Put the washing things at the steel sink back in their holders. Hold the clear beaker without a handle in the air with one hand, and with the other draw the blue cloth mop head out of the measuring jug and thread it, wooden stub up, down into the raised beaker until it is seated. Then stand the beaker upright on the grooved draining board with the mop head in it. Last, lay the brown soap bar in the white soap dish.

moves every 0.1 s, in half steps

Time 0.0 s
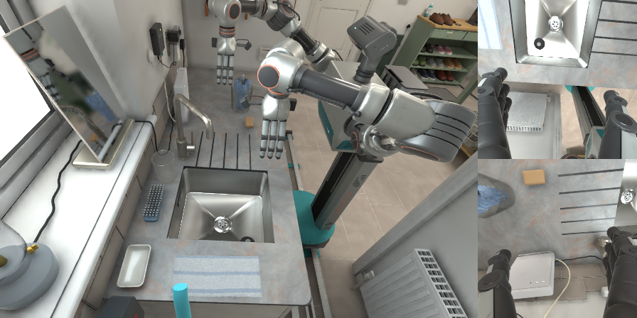C546 R496617488500600500499500400126t500425645i523574647m500574647r477574647e552574547 L533616387500600500501500600126t500576645i523426647m500426647r477426647e601567339

Lt500499500i500501500m500501500r500501500
R501502507t500502500i500499500m500499500r500499500 L487512498500500506500t500498501
R507504519t500507502i500497501m500497501r500497501 L468530495498500513500t500493502i500504501m500504501r500504501
R509504527497500500500t500503500i500498500m500498500r500498500 L456546492500500523500t500497500i500501500m500501500r500501500
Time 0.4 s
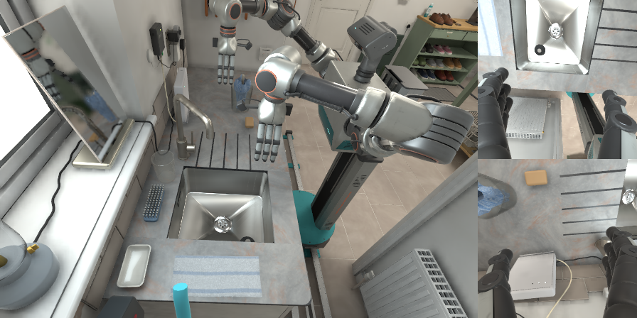C546 R497617490500600500499500400126t500428646i523572647m500572647r477572647e552574550 L528620386494600499501501600126t500572646i523428647m500428647r477428647e600568339

R509504530t500507502i500496501m500496501r500496501 L452554491502500531500t500492503i500504502m500504502r500504502
R511506531497500500500t500500499i500499500m500499500r500499500 L456556489504500535500t500501499i500502500m500502500r500502500
R515508533497502500500t500502499i500497499m500497499r500497499 L463554488505502537500t500498500
R516508537497502500500i500497499m500497499r500497499 L470548490506502538500t500493502i500504501m500504501r500504501
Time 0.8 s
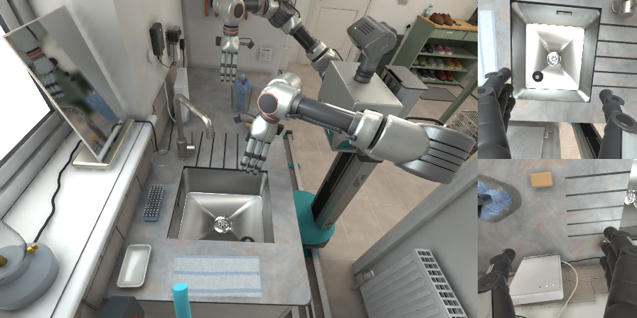C546 R499619497499600497498497400120t500431646i523569647m500569647r477569647e554574559 L518632383469595503502498600121t500570646i523431647m500431647r477431647e602575332

R515508541497500500500t500503499i500496499m500496499r500496499 L476544492508502537500t500498499i500502499m500502499r500502499
R513508543496500499500i500496500m500496500r500496500 L482542493508504537500t500499500i500501500m500501500r500501500
R513508543t500503500i500495500m500495500r500495500 L485540493508504537500t500492502i500504501m500504501r500504501
R516510543497500500500t500508500i500495500m500495500r500495500 L485538493508502537500t500501498i500501499m500501499r500501499
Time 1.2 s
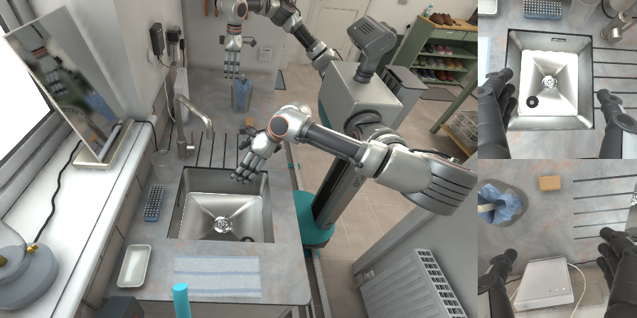C546 R503621507500600495499495400112t500434645i523563647m500563647r477563647e557576569 L514641382444583509506493600113t500565647i523434648m500434648r477434648e608588323

R516510543497502500500t500509500i500495500m500495500r500495500 L486538491508502537500t500497500i500502500m500502500r500502500
R516510543496502499500t500509500i500495500m500495500r500495500 L490538493508502537500t500504498i500499499m500499499r500499499
R516510543t500507500i500495500m500495500r500495500 L492536494508502537500t500500499i500500499m500500499r500500499e529610464
R515510541497500500500t500506500i500490500m500490500r500490500 L489536494506504535500t500495500i500503500m500503500r500502500e527628468
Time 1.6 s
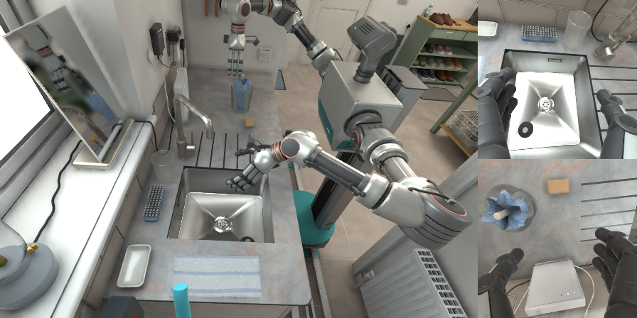C546 R506623516499600492498492400096t500444645i523557647m500557647r477557647e562578580 L511649381424564515510489599112t500565646i523435647m500435647r477435647e614607315

R515510541497500500500t500506499i500495500m500495500r500495500 L486538494506504535500t500500499i500499500m500499500r500499500
R515512541496500499500t500506499i500491500m500491500r500491500 L479538498506502535500t500496500i500502500m500502500r500502500
R515512541t500506500 L473540501505502537500t500503499i500499500m500499500r500499500
R515512541497502500500t500506500 L465542504504504535500t500501500e508608509
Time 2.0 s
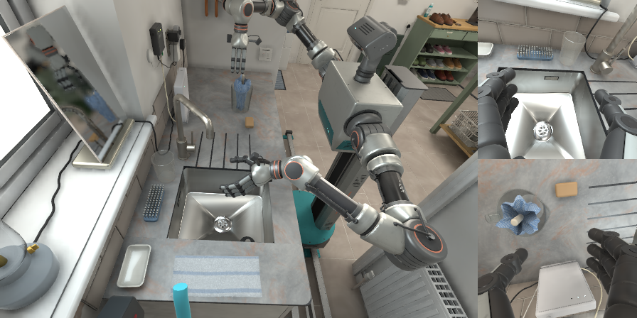C546 R510625525499599489498489401081t500450645i523548647m500548647r477548647e566581589 L505657381411541520516489598109t500563646i523436647m500436647r477436647e618634313

R515512538497502500500t500507500i500495500m500495500r500495500 L453542509502506534500t500496500i500502500m500502500r500502500e497628520
R514510534496500499500t500507500i500495500m500495500r500495500 L436542517501510530500t500501500i500499500m500499500r500499500e475626529
R511510531t500507500i500495500m500495500r500495500 L420542524498512524500t500494501i500503501m500503501r500503501
R509512530499500499500t500507500i500495500m500495500r500495500 L410536531494514517500t500501499i500501499m500501499r500501499
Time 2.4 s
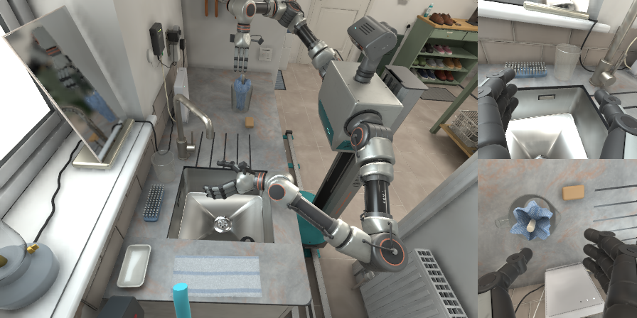C546 R513628532500599487497487401069t500457645i523543647m500543647r477543647e571584596 L491665385406522527526493596107t500561646i523437647m500437647r477436647e613659318

R508510528497502500500t500507500i500495500m500495500r500495500 L407528536491514508500t500498500i500501500m500501500r500501500
R508508526t500504500i500495500m500495500r500495500 L413520534491514503500t500492501i500504501m500504501r500504501
R510506521t500505500i500495500m500495500r500495500 L423514530492512497500t500501500i500502500m500502500r500502500
R510506519497500500500t500505500i500495500m500495500r500495500 L436508523494510494500t500498500
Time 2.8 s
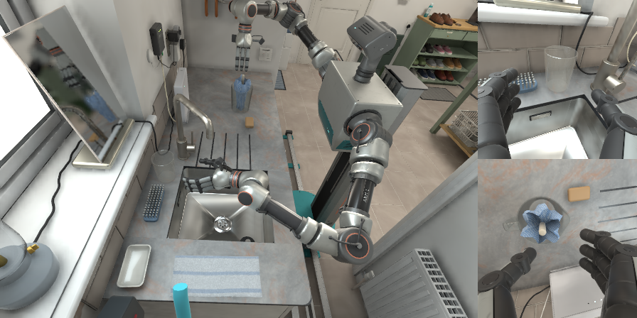C546 R514629537499599486496485401058t500462645i523538647m500538647r477538647e574587601 L473669394409523535536499593101t500558646i523440648m500440648r477440648e596665325

R508506517t500504500i500495500m500495500r500495500e515504516 L450506517496508493500t500493500i500504500m500504500r500505500
R507504513t500503500i500498500m500498500r500498500 L469502511496506496500t500503499i500498499m500498499r500498499
R503502506t500510498i500495499m500495499r500495499 L487500501t500496500i500502500m500502500r500502500
Rt500503500i500499500m500499500r500499500 Lt500506498i500499499m500499499r500498499
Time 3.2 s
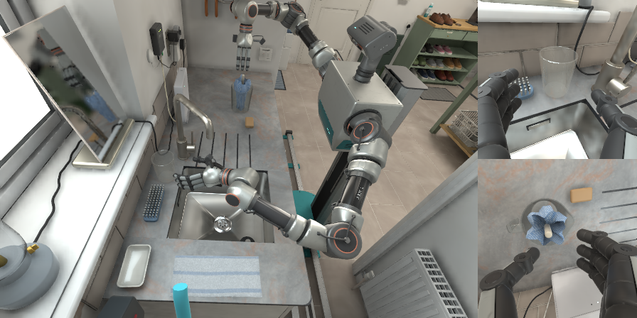C546 R515630540499599484496484401048t500468645i523534646m500534646r477534646e576587603 L467669396411526538539500592098t500557646i523441647m500441647r477441647e588664328

Rt500499500i500498500m500498500r500498500 Lt500504499
hold
Li500499500m500499500
R501502501t500501500i500497500m500497500r500497500 L494502503r500501500
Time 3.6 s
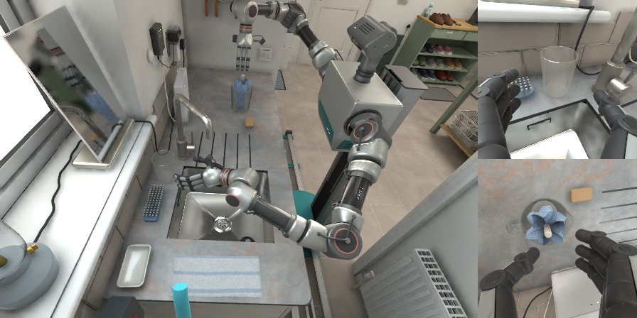C546 R515630539499599484496484401049t500466645i523533646m500533646r477533646e576587603 L467669395411526538539500592103t500561645i523440646m500440647r477440646e588664328

R503514503t500504500i500499500m500499500r500499500 L476512509500502500500r500501500
R503528506t500508499i500497500m500497500r500497500 L457520519500506500500t500499500i500501500m500501500
R504534507t500504500i500496500m500496500r500496500 L446522524500506500500
R504534507i500498500m500498500r500498500 L443518524500504500500r500501500
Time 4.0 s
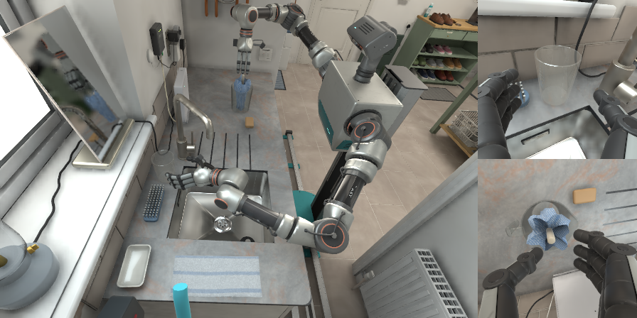C546 R516636540499599485496485401041t500471645i523529646m500529646r477529646e577590605 L457674400413526541543500590102t500560645i523441647m500441647r477440646e581666333

R504532504t500506498i500495499m500495499r500495499 L447514523500504500500t500496501i500502501m500502501r500503501
R506530503t500504500i500496500m500496500r500496500 L452512522t500499500i500502500m500502500r500502500
R503528503i500496500m500496500r500496500 L456510520t500497500r500502500
R500526503t500503501i500496501m500496501r500496501 L460508519500500500500t500500499
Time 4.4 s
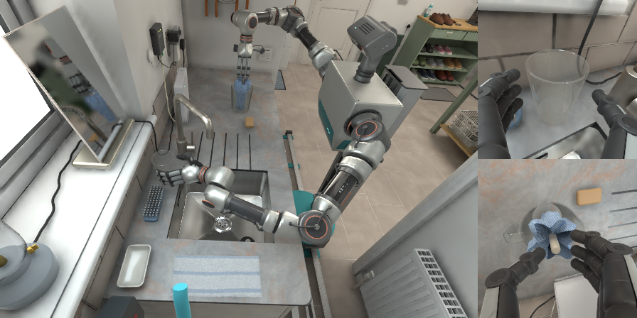C546 R517643541499599485496485401033t500475644i523525646m500525646r477525646e577593607 L447676405414526543544500590097t500558645i523443647m500443647r477443647e572668341

R501524501i500496500m500496500r500496500 L466506516t500497500i500501500m500501500r500502500
R501520501t500503500i500499500m500499500r500499500 L473504512t500501500r500499500
R501510501t500501500i500498500m500498500r500498500 L484502507r500499500
Rt500504499i500498500m500498500r500498500 Lr500499500
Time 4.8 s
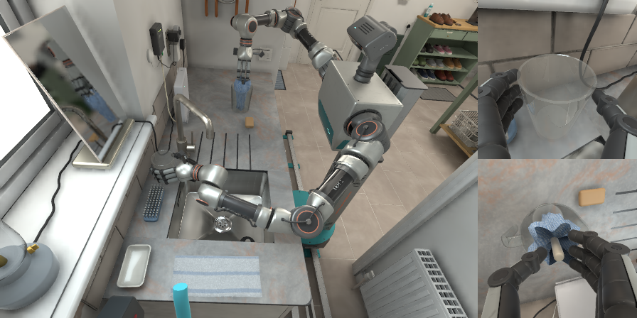C546 R517646542499599484496484401028t500477645i523523647m500523647r477523647e577594608 L442677407414526543545500590097t500558645i523443647m500443647r477443647e567669346

Rt500507498i500496499m500496499r500496499
Rt500502500i500499500m500499500r500499500 Lt500497500i500503500m500503500r500503500
Rt500505499i500497499m500497499r500497499 Lt500491500i500509500m500509500r500509500
Rt500502501i500496500m500496500r500496500 Lt500488500i500512500m500512500r500512500
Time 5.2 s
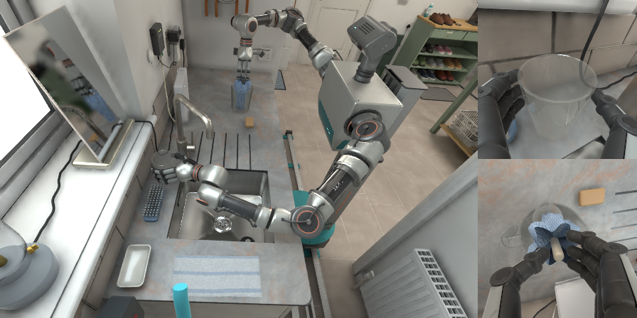C546 R517646541499599484496484401021t500481644i523520646m500520646r477520646e577594608 L442677407413526543544500590089t500555645i523448647m500448647r477448647e567669346

Li500512500m500512500r500512500
Rt500502501i500497501m500497501r500497501 Lt500493500i500512500m500512500r500512500
Rt500503501i500496501m500496501r500496501 Lt500506500i500500499m500500499r500501500
Rt500504500i500496500m500496500r500496500 Lt500500501i500501500m500501500r500499500
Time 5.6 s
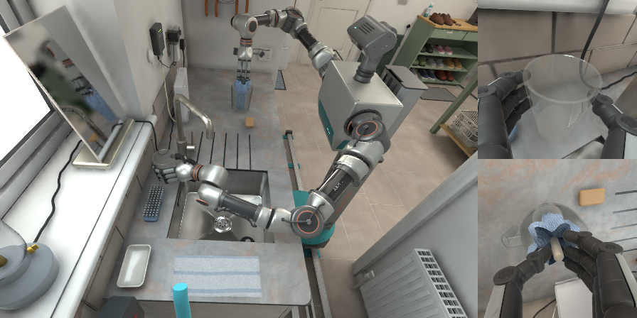C546 R517646541499599484496484401014t500484645i523516647m500516647r477516647e577594608 L442677407413526543544500590079t500553645i523456646m500456646r477457647e567669346

Rt500505500i500495500m500495500r500495500 Lt500492500i500501500m500501500r500501500
Rt500505500i500494500m500494500r500494500 Lt500484500i500510500m500510500r500509500
Rt500499500m500499500 Lt500485499
Rt500499500i500495500r500495500 Li500511499m500511499r500509499
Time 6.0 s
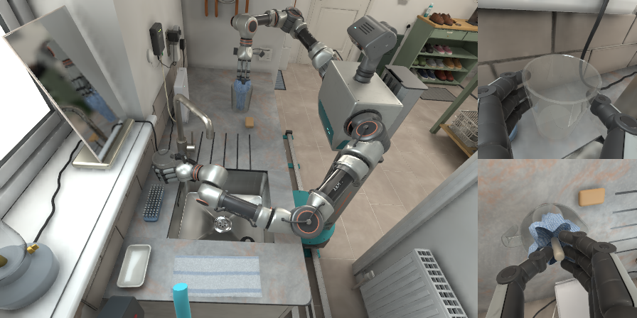C546 R517646541499599484496484401011t500485645i523510647m500514648r477510647e577594608 L442677407413526543544500590076t500550645i523457647m500457647r477458647e567669346

Ri500494500m500500499r500494500 Lt500486499
Rt500502499i500497500m500498499r500497500
Rt500507498i500498499m500495499r500498499
Rt500511496i500497498m500493498r500497498
